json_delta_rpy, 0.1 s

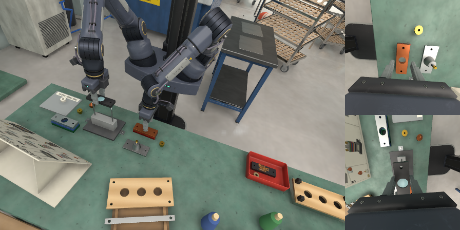R 524 -141 985, -1 0 -100, -100 0 1, 38. L 475 68 875, 0 0 -100, 100 -2 0, 45. Base. Camera 1032 253 1576, -68 -10 -73, -30 94 16

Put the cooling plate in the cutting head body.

{"right": {"position": {"x": 0.2, "y": 0.6, "z": -3.5}, "grip": 0.01}, "left": {"position": {"x": 0.0, "y": 0.1, "z": -12.6}, "grip": 0.49}}
